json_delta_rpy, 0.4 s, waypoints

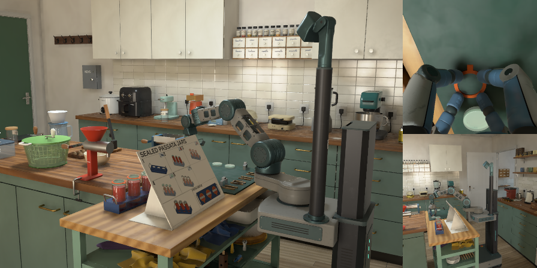R 677 -197 26, 1 0 -100, -52 85 0, 38, tips 0 -28 158, 29 0 158, 0 29 157, -28 0 158. Base. Camera -393 1576 578, 49 -86 -17, -87 -49 1

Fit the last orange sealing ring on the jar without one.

{"arm": {"position": {"x": 0.0, "y": 0.1, "z": -0.7}, "rotation": {"roll": 0.1, "pitch": -0.1, "yaw": 0.0}, "grip": 0.17, "thumb": {"thumb_x": 0.0, "thumb_y": 8.1, "thumb_z": -2.2}, "index": {"index_x": -7.7, "index_y": 0.0, "index_z": -2.4}, "middle": {"middle_x": 0.0, "middle_y": -7.6, "middle_z": -2.3}, "ring": {"ring_x": 8.7, "ring_y": 0.0, "ring_z": -2.2}}}
